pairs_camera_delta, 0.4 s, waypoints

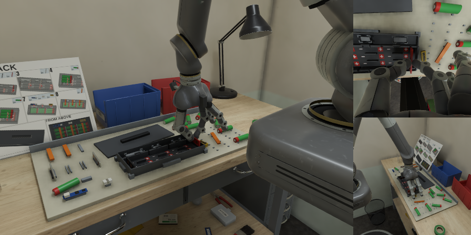R 54 51 828, 8 87 49, 84 -33 44, 0, tips 0 -14 176, 30 102 172, 0 9 178, -30 102 173. Base. Camera 436, 1 -92 -39

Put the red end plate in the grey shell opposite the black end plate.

position x=-1 y=+7 z=+4 thumb thumb_x=+0 thumb_y=+5 thumb_z=-2 index index_x=+0 index_y=+1 index_z=+0 middle middle_x=+0 middle_y=-7 middle_z=-3 ring ring_x=+0 ring_y=+0 ring_z=+0 | base forward=+0 left=+0 turn_left=+0.0
